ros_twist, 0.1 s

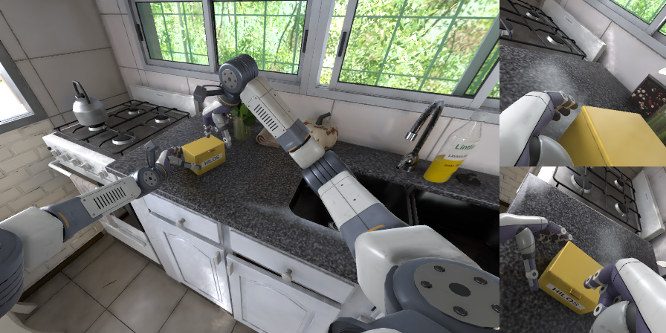R 648 -270 163, -7 -1 -100, 98 21 -7, 63, tips 15 -7 124, 16 99 126, 6 44 74, -10 40 66, -21 39 60. L 752 -200 56, 11 -93 -36, -99 -12 0, 96, tips 14 24 117, 21 -116 118, 4 -116 120, -13 -116 116, -28 -112 97. Base. Camera 123 -48 484, 67 -43 -61, -55 -84 0

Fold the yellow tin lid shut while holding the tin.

right_twist: {linear: {x: -0.052, y: -0.063, z: 0.095}, angular: {x: 0.00, y: 0.00, z: 0.00}}
right_gripper: {position: 0.063}
right_thumb: {thumb_x: 0.000, thumb_y: 0.000, thumb_z: 0.000}
right_index: {index_x: 0.000, index_y: 0.000, index_z: 0.000}
right_middle: {middle_x: 0.000, middle_y: 0.000, middle_z: 0.000}
right_ring: {ring_x: 0.000, ring_y: 0.000, ring_z: 0.000}
right_little: {little_x: 0.000, little_y: 0.000, little_z: 0.000}
left_twist: {linear: {x: -0.013, y: 0.111, z: 0.044}, angular: {x: 0.00, y: 0.00, z: 0.00}}
left_gripper: {position: 0.096}
left_thumb: {thumb_x: 0.000, thumb_y: 0.000, thumb_z: 0.000}
left_index: {index_x: 0.000, index_y: 0.000, index_z: 0.000}
left_middle: {middle_x: 0.000, middle_y: 0.000, middle_z: 0.000}
left_ring: {ring_x: 0.000, ring_y: 0.000, ring_z: 0.000}
left_little: {little_x: 0.000, little_y: 0.000, little_z: 0.000}
cmd_vel: {linear: {x: 0.000, y: 0.000}, angular: {z: 0.00}}
